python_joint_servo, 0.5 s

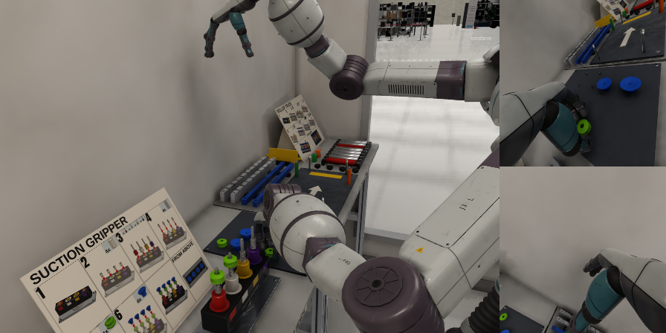R joints 97 11 -34 76 33 -111 31, 836 -54 583, 0 0 -100, 100 0 0, 119, tips 21 -14 152, 30 130 154, 6 130 155. L joints 57 50 -64 110 51 -53 16, 632 133 24, -1 -1 -100, -76 65 0, 42, tips 21 -27 153, 34 -89 155, 9 -89 154. Torso joints 543. Base. Camera 262 1032 670, 40 -84 -36, -91 -42 -4
right.servo_j([1.689, 0.184, -0.598, 1.321, 0.580, -1.930, 0.548])
right.gripper.move(0.119)
right.move_thumb(0.021, -0.014, 0.152)
right.move_index(0.030, 0.130, 0.154)
right.move_middle(0.006, 0.130, 0.155)
left.servo_j([1.002, 0.877, -1.122, 1.912, 0.896, -0.921, 0.286])
left.gripper.move(0.042)
left.move_thumb(0.021, -0.027, 0.153)
left.move_index(0.034, -0.089, 0.155)
left.move_middle(0.009, -0.089, 0.154)
torso.move(0.543)
base.move(0.000, 0.000, 0.000)

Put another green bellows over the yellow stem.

left.servo_j([1.001, 0.877, -1.122, 1.910, 0.894, -0.919, 0.285])
left.gripper.move(0.029)
left.move_thumb(0.021, -0.034, 0.153)
left.move_index(0.034, -0.082, 0.155)
left.move_middle(0.009, -0.082, 0.154)
